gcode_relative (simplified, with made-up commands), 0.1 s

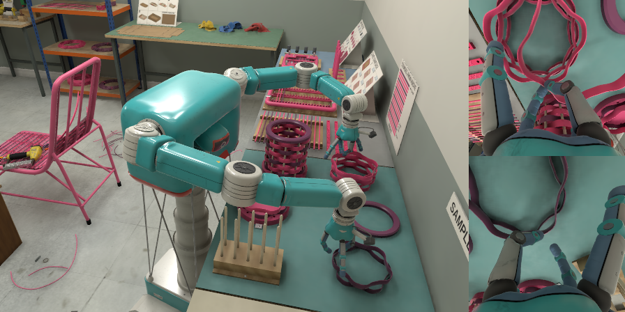R 605 -118 72, 0 1 -100, -90 -43 0, 19, tips 0 -16 123, 96 0 108, 0 16 123, -96 0 108. L 507 345 125, 0 0 -100, 76 -66 0, 0, tips 0 3 122, 81 0 119, 0 -6 122, -82 0 119. Base. Camera 680 -919 880, -39 74 -54, 88 47 2

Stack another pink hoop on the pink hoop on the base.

T1 G91 G1 X0.0 Y0.0 Z0.0 A0.0 B0.0 C0.0 S18.4
T2 G91 G1 X-1.5 Y-22.4 Z0.9 A0.1 B0.1 C-2.0 S0.0
T2 M100 (index) -4.8 0.0 3.4
